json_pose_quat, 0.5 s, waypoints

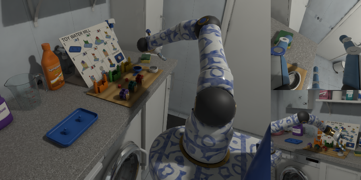R 422 -605 150, -4 -94 -35, -100 3 3, 141, tips 0 -78 147, 68 39 147, -68 39 147. Base. Camera 74 485 559, 37 -76 -54, -91 -42 -2
{"arm": {"position": [0.422, -0.605, 0.150], "rotation": [0.417, 0.578, -0.585, 0.388], "gripper": 0.141, "thumb": [0.000, -0.078, 0.147], "index": [0.068, 0.039, 0.147], "middle": [-0.068, 0.039, 0.147]}, "base": [0.000, 0.000, 0.000]}

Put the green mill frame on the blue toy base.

{"arm": {"position": [0.462, -0.541, 0.148], "rotation": [0.244, 0.624, -0.640, 0.376], "gripper": 0.112, "thumb": [0.000, -0.070, 0.149], "index": [0.057, 0.033, 0.149], "middle": [-0.057, 0.033, 0.149]}}
